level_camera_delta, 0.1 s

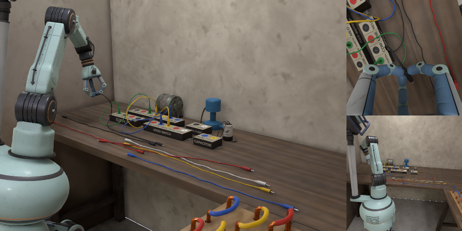R -377 424 1909, 23 96 -16, -97 24 7, 6, tips 0 -9 130, 12 8 132, -9 1 130. Base. Camera 560, 0 26 96, 100 1 0

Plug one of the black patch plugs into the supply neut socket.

R541500467491499488494t500505497i489492492m510499493
